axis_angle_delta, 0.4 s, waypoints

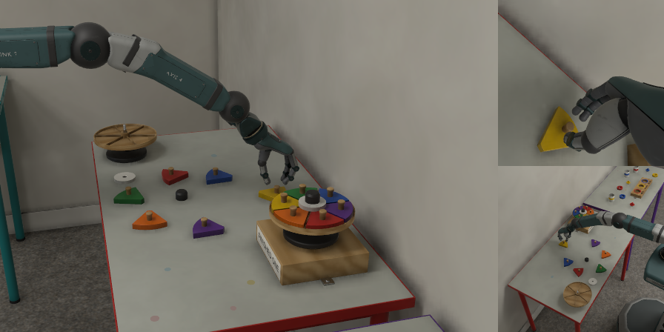R 829 51 54, 0 0 -100, 100 4 0, 29, tips 15 25 124, 24 68 126, 6 69 126. Base. Camera 470 -1396 761, 18 89 -41, 98 -19 0

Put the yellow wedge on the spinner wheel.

position: 0.1 0.0 -2.3; rotation: 0.66 -0.50 0.56 0.2; gripper: 0.8; thumb: 0.0 1.0 0.0; index: 0.0 -1.2 0.0; middle: 0.0 -1.1 0.0
base: 0.0 0.0 0.0
